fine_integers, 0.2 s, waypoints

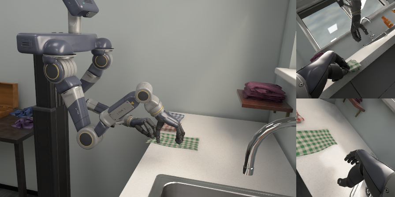R 536 -152 1002, 0 1 -100, 91 42 0, 65, tips 15 7 124, 21 87 126, 4 86 125, -12 87 122, -28 89 109. L 421 42 921, 72 -27 -64, -60 22 -77, 0, tips 10 -47 123, 22 -53 126, 4 -60 126, -12 -51 121, -28 -51 109. Base. Camera 688 -1157 1442, -23 94 -25, 97 25 5
53611,-15227,100204,-16922,-26415,-69,6470,1496,683,12439,2068,8660,12555,384,8647,12515,-1215,8665,12194,-2791,8891,10917,42124,4152,92087,-14143,20348,-9483,0,985,-4668,12273,2181,-5347,12613,393,-5965,12639,-1198,-5098,12073,-2763,-5087,10872,0,0,0

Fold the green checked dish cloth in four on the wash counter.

53608,-15241,100194,-16920,-26413,-71,6478,1502,683,12440,2064,8680,12554,388,8667,12517,-1212,8685,12195,-2767,8882,10920,42122,4136,92067,-14153,20352,-9482,0,1682,-6121,11674,2025,-4100,12115,450,-5298,12381,-1199,-5059,12097,-2757,-5094,10872,6,2,0
